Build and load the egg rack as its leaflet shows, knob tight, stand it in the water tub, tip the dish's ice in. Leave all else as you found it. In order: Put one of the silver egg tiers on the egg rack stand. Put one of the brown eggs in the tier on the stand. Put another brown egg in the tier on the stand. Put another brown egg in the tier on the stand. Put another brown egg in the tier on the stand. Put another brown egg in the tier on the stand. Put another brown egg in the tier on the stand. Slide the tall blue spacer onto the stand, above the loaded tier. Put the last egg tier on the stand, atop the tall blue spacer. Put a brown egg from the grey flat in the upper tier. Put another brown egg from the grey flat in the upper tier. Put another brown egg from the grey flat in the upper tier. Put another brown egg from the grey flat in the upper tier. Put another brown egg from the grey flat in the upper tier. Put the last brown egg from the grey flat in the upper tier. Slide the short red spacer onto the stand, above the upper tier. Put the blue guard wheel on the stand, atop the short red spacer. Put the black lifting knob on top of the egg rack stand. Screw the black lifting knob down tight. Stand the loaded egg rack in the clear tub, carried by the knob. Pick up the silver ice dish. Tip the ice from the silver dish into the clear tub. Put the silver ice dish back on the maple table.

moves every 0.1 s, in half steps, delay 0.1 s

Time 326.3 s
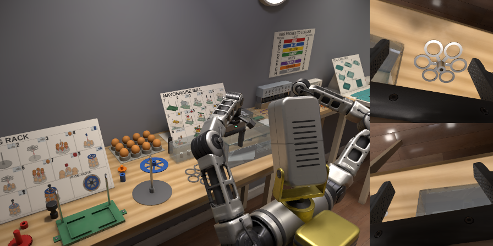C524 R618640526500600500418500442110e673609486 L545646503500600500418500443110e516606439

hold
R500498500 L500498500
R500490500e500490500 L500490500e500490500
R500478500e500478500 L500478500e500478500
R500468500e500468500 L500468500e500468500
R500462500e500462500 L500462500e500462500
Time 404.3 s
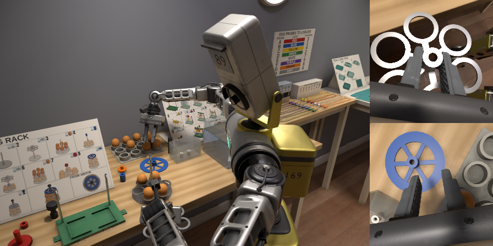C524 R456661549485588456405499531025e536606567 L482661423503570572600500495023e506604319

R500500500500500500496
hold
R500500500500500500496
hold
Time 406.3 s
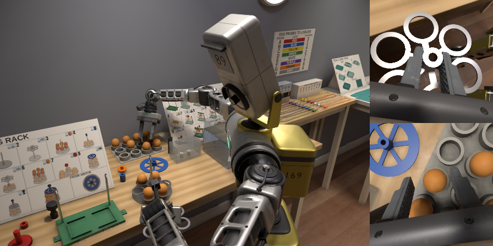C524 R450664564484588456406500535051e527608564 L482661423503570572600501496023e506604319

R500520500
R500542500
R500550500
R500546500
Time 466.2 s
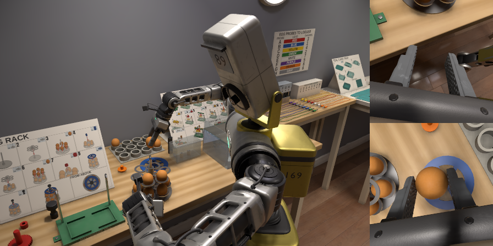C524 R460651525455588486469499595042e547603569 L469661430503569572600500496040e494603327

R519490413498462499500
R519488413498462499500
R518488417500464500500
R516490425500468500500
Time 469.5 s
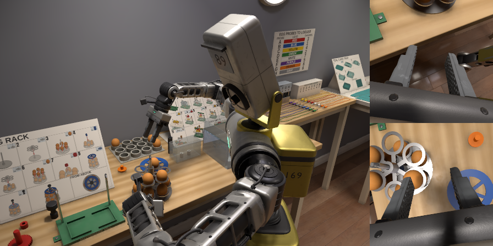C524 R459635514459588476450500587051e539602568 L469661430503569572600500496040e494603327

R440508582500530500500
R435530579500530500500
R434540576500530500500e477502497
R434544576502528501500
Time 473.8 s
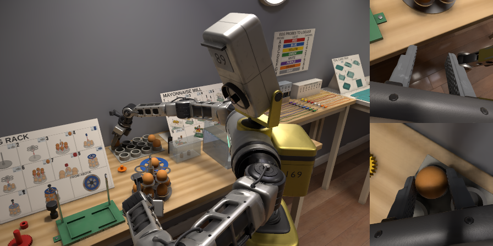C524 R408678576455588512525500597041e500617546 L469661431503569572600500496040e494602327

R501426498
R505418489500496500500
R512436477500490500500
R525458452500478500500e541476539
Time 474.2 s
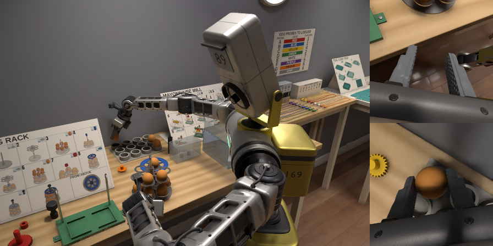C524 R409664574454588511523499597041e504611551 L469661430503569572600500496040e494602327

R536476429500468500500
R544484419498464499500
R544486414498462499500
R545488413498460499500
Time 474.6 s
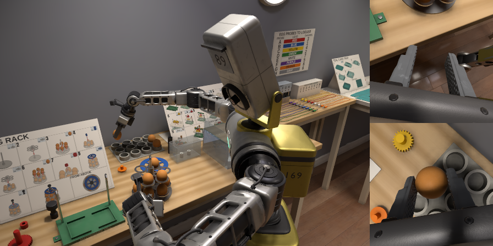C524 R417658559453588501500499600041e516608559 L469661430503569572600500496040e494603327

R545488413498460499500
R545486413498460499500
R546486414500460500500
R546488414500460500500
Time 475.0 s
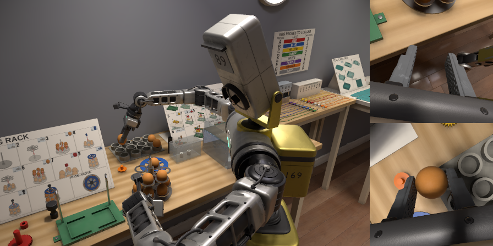C524 R427655540455588487470499596041e523608563 L469661430503569572600500496040e494603327

R546488414498460499500
R545488413498460499500
R546488414498460499500
R548486415498460499500
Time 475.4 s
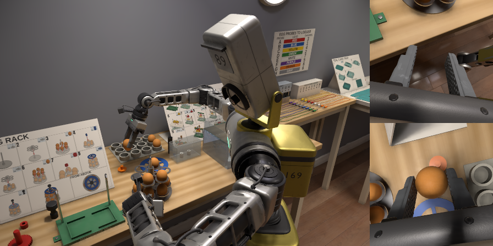C524 R437653522461588474444499583041e525607564 L469661430503569572600500496040e494603327

R548486415500462500500e494490499
R546486414500462500500e490490497
R546486418500462500500
R542488427498466499500
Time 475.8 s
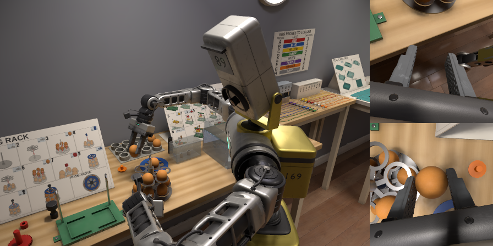C524 R447650503470588464422499563041e523606563 L469661430503569572600500496040e494603327

R534492441498472499500
R520494465500484500500
R506498488500494500500
hold
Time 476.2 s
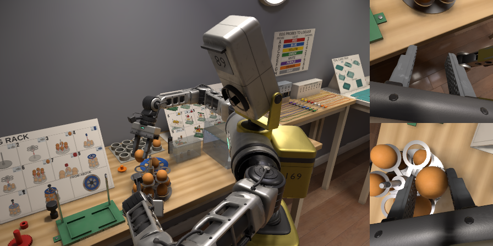C524 R453648492477588459413499549041e520606562 L469661430503569572600500496040e494603327

R499500502
hold
hold
R500524500
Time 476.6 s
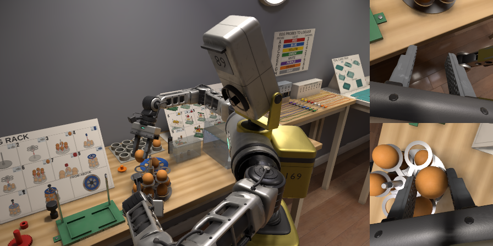C524 R453648492477588459413500548041e520606562 L469661430503569572600500496040e494603327

R500548500
R500552500
R500542500
R500528500
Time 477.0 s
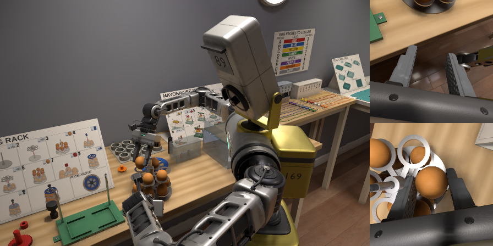C524 R453658492477588459413500548041e521609562 L469661430503569572600500496040e494603327

R500518500
hold
R500504500500500500510
hold
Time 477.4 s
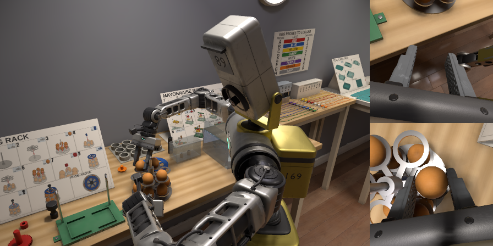C524 R453661492477588459413500548045e521610562 L469661430503569572600500496040e494603327

R500500500
hold
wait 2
R500466500
R501434503500502500500
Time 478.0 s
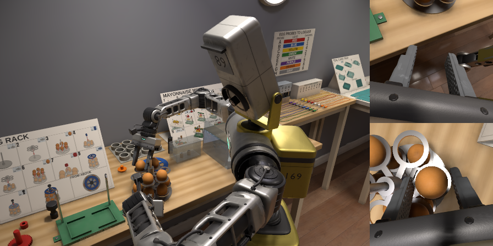C524 R453658492477588459413500548051e521609562 L469661431503569572600500496040e494603327

R501438516500510500500
R499464533500518500500
R496488552500528500500
R497506563500536500500
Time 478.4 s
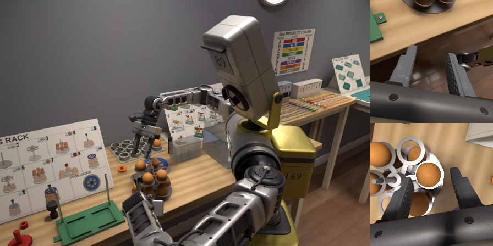C524 R453649499471588463420499560051e525607564 L469661430503569572600500496040e494603327

R499512567500538500500
R499514569500538500500
R498514571500538500500
R498512571500538500500
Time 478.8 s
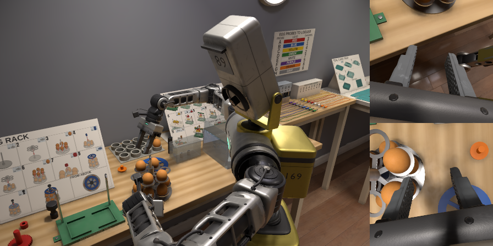C524 R453652514462588472440500580051e535606567 L469661430503569572600500496040e494603327

R500512570501538498500e535492507
R500512570500538500500e531490505
R498512571500540500500
R499514572500540500500
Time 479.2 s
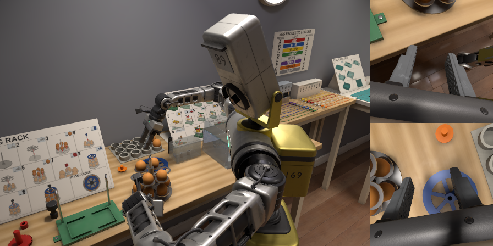C524 R452654530456588484466500594051e543605568 L469661430503569572600500496040e494603327

R500512570500538500500
R500512570500538500500
R500512570500538500500
R502512571502538501500
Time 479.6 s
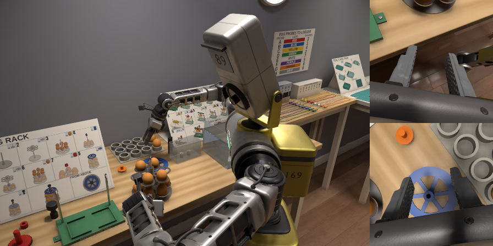C524 R452657545453588497495500600051e547605569 L469661430503569572600500496040e494603327

R502512571502538501500
R500512570500538500500
R502512571500538500500
R502512571500540500500
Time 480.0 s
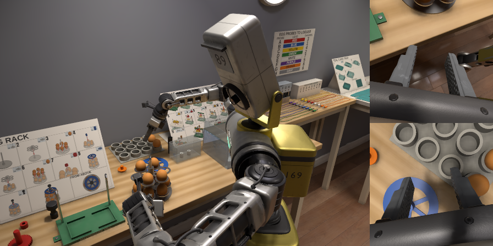C524 R453660561454588511524500597051e549604569 L469661430503569572600500496040e494603327

R502512571500540500500
R503512569501538498500
R505512570501538498500
R503512569502538501500
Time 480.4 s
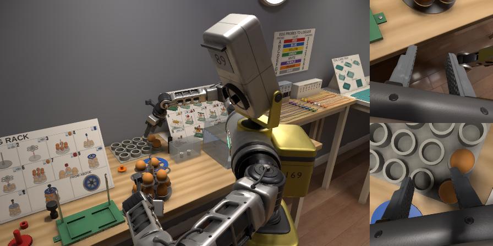C524 R454663576460589524552500586051e547605568 L469661430503569572600500496040e494603327

R503512564502536501500
R504510558500532500500
R502506535500518500500
hold
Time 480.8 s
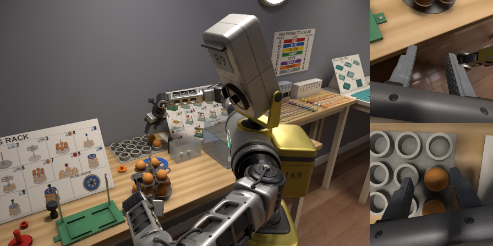C524 R454665588466588532569500572051e544606568 L469661430503569572600500496040e494603327

hold
hold
R500522500
R501544498
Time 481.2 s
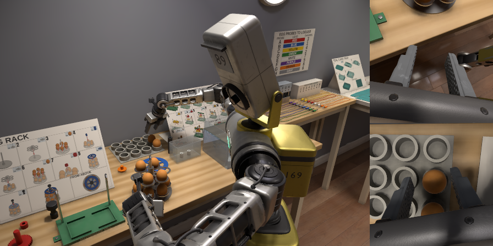C524 R454666588466588533569500572051e544606568 L469661430503569572600500496040e494603327

R502550496500502500500
R501546498
R501534498
R500522500
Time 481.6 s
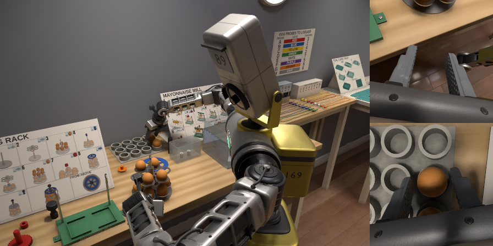C524 R455676588466588533570500572051e543608568 L469661430503569572600500496040e494603327

R500512500
hold
hold
R500498500500500500496
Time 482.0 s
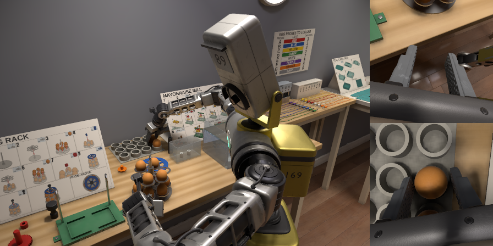C524 R455678588466588533570500572051e542609568 L469661430503569572600500496040e494603327

hold
R500498500500500500496
hold
R500500500500500500496
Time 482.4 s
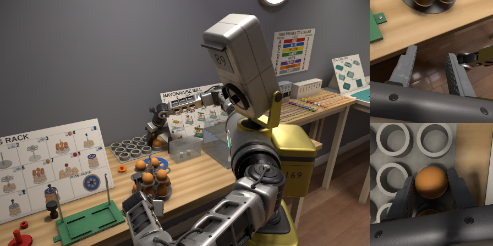C524 R455677588466588533570500572042e542609568 L469661430503569572600500496040e494603327

hold
R500500500500500500496
R500500500500500500505
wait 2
R500464500
R501428498500498500500
R504420488500492500500
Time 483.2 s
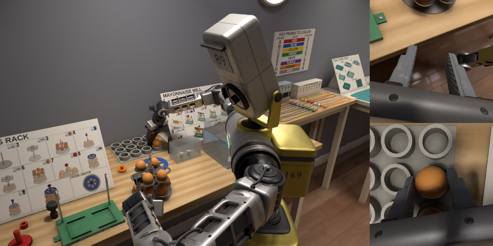C524 R455670587466588533569500572042e544607568 L469661431503569572600500496040e494603327

R506432479500484500500
R510452467500474500500
R513472457500466500500
R512482454500462500500
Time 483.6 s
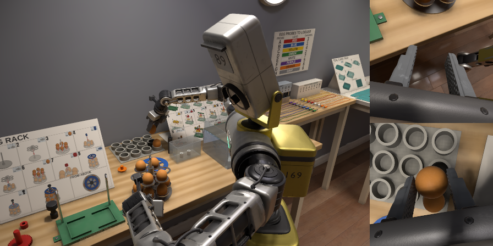C524 R457659581461588526555500584042e550604569 L469661430503569572600500496040e494603327

R512486454500462500500
R513486453498464499500
R516486452498464499500
R516486452500462500500
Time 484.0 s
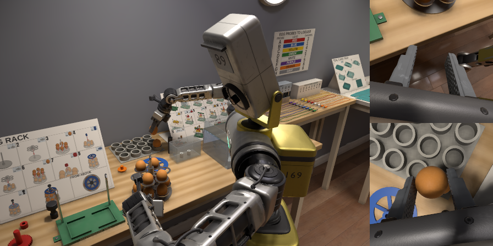C524 R460656570455588514529500596042e556602569 L469661430503569572600500496040e494603327

R516486452500462500500e523502498 Le498500499
R516486452500462500500
R515486454500464500500
R516484452498464499500
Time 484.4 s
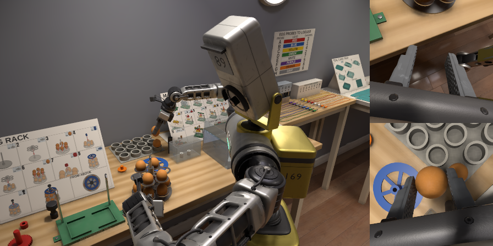C524 R463653560453588501501499600042e561602568 L469661431503569572600500496040e494603327

R517484453498462499500
R517486453500462500500
R517488453500462500500
R516488452500464500500
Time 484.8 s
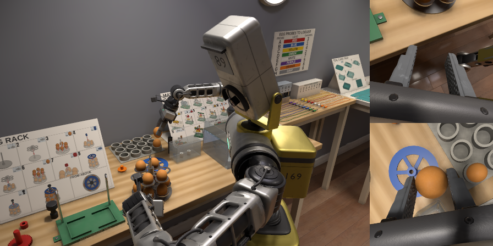C524 R467649549455588488472499596042e563601568 L469661430503569572600500496040e494603327

R514488451500464500500
R514490451498462499500
R514492451498462499500
R514492451500462500500
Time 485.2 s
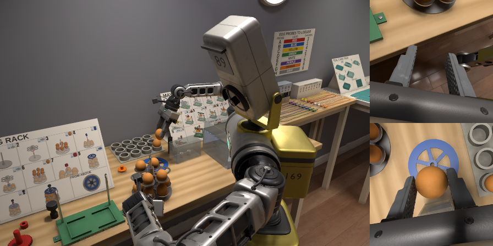C524 R470647538460588475447500585042e562601568 L469661430503569572600500496040e494603327

R512494450500462500500
R510494449500464500500
R511496452500464500500
R511498452500464500500
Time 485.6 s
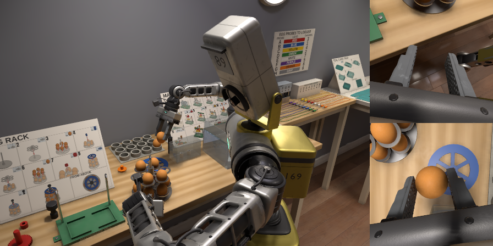C524 R473646528469588465425499566042e559602568 L469661430503569572600500496040e494603327

R510500449498462499500
R508502450498462499500
R506502449500462500500e462502501
R506502449500462500500e458502499
